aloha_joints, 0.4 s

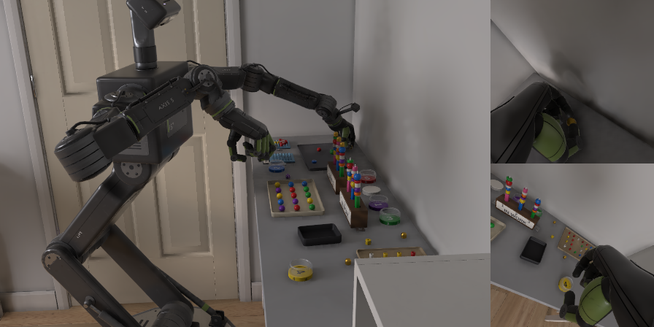R joints 82 80 -57 132 81 -82 43, 390 -285 239, 0 1 -100, 99 16 0, 13, tips 17 27 106, 18 67 107, 7 44 74, -10 40 66, -21 39 60. L joints 77 62 -98 65 51 -55 104, 568 579 0, 25 -7 -97, -25 -97 0, 3, tips 18 -33 106, 18 -59 108, 7 -43 72, -10 -40 64, -21 -40 58. Torso joints 373. Base. Camera 673 -1431 660, -24 91 -34, 97 24 -4
[1.337, 1.075, -1.711, 1.129, 0.888, -0.959, 1.813, 0.03, 0.018, -0.033, 0.106, 0.018, -0.059, 0.108, 0.007, -0.043, 0.072, -0.010, -0.040, 0.064, -0.021, -0.040, 0.058, 1.427, 1.402, -0.992, 2.303, 1.412, -1.425, 0.744, 0.13, 0.017, 0.027, 0.106, 0.018, 0.067, 0.107, 0.007, 0.044, 0.074, -0.010, 0.040, 0.066, -0.021, 0.039, 0.060, 0.373, 0.000, 0.000, 0.000]

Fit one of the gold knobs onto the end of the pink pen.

[1.342, 1.079, -1.709, 1.136, 0.888, -0.966, 1.809, 0.00, 0.018, -0.035, 0.105, 0.018, -0.056, 0.107, 0.007, -0.043, 0.069, -0.010, -0.041, 0.061, -0.021, -0.040, 0.056, 1.427, 1.402, -0.992, 2.304, 1.412, -1.424, 0.744, 0.14, 0.017, 0.027, 0.106, 0.018, 0.067, 0.107, 0.007, 0.044, 0.074, -0.010, 0.041, 0.065, -0.021, 0.039, 0.060, 0.373, 0.000, 0.000, 0.000]
